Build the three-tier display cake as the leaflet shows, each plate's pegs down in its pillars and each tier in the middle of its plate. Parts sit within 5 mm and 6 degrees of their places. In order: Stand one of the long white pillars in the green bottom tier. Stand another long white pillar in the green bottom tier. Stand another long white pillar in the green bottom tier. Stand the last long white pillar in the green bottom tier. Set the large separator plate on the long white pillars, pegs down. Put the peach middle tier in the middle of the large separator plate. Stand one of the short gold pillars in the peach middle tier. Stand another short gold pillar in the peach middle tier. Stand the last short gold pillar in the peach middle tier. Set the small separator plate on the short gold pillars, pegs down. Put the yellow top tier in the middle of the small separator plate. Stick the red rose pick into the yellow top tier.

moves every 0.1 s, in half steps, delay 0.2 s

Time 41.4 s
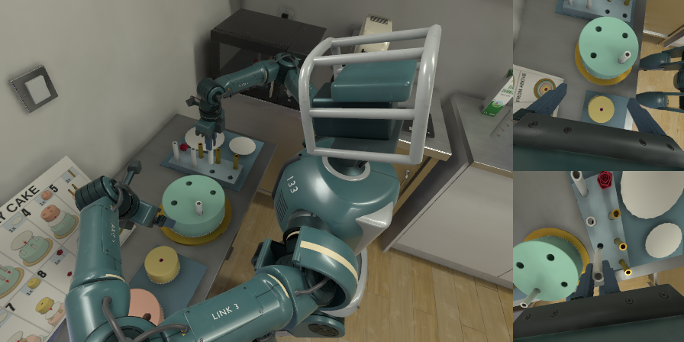C547 R478662428500600500540500592016e536610476 L449656350517589542593500462110e473593261

R448496398
R448500395
R450502396
R450502396
R451504397
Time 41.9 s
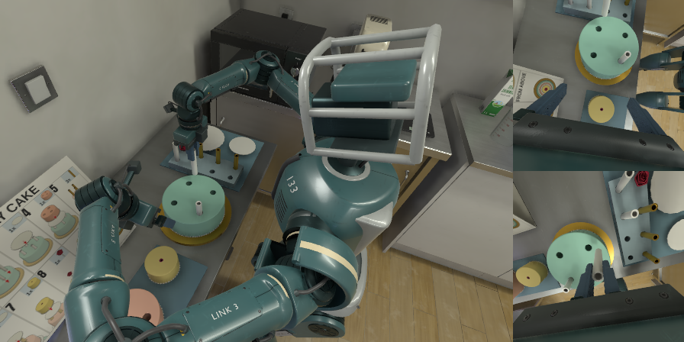C547 R464656401501600500540500592016e514603457 L449656350517589542593500462110e473593261

R455504405
R466514431
R479520457
R489518482
hold
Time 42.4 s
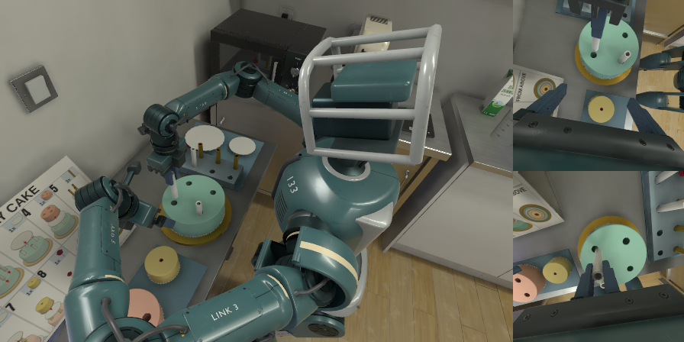C547 R455659381501600500540500592016e502604438 L449656350517589542593500462110e473593261

hold
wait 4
R502502501
R502506501
R500510503
R500510503
